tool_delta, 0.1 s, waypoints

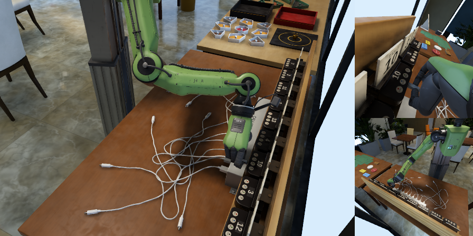R 187 618 520, 12 98 -15, -46 -8 -88, 0, tips 16 37 105, 19 56 108, 7 45 63, -10 43 56. Base. Camera 1536, 0 65 76, 100 -1 0

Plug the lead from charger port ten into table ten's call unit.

R504497498500501499501t504515492i504482487m500500500r500499500 B500500501
